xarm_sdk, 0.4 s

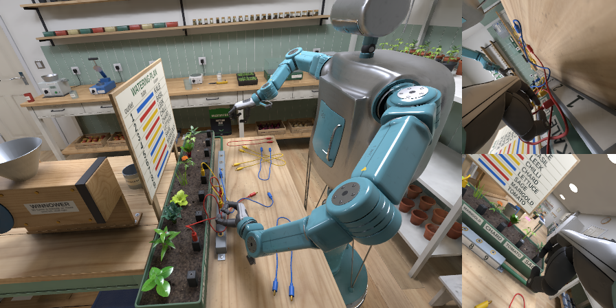R 444 -332 175, 36 0 -93, 93 0 36, 12, tips 17 28 106, 18 66 108, 6 44 74. L 543 178 72, 89 -41 -21, 42 91 1, 6, tips 18 -32 106, 18 -62 108, 7 -43 74. Base. Camera 479 717 652, 1 -84 -54, -100 3 -7
right.set_servo_cartesian([444.5, -331.6, 175.3, 158.9, 0.2, 90.1])
right.set_gripper_position(107)
right.move_thumb(17.4, 27.6, 106.5)
right.move_index(17.7, 65.9, 108.0)
right.move_middle(6.2, 43.6, 74.2)
left.set_servo_cartesian([543.5, 178.2, 71.6, 178.5, 77.8, 153.6])
left.set_gripper_position(51)
left.move_thumb(17.7, -31.9, 106.3)
left.move_index(18.1, -62.2, 107.8)
left.move_middle(6.6, -43.1, 73.8)
base.move(0.0, 0.0, 0.0)

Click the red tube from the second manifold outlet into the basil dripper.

right.set_servo_cartesian([444.4, -331.6, 175.3, 158.9, 0.2, 90.1])
right.set_gripper_position(110)
right.move_thumb(17.0, 26.8, 107.0)
right.move_index(17.6, 66.0, 108.1)
right.move_middle(6.2, 43.6, 74.3)
left.set_servo_cartesian([499.7, 174.8, 107.4, 177.3, 79.4, 156.5])
left.set_gripper_position(108)
left.move_thumb(16.7, -27.4, 106.3)
left.move_index(17.1, -66.2, 107.8)
left.move_middle(6.6, -43.6, 73.9)
base.move(0.1, 0.0, 0.0)
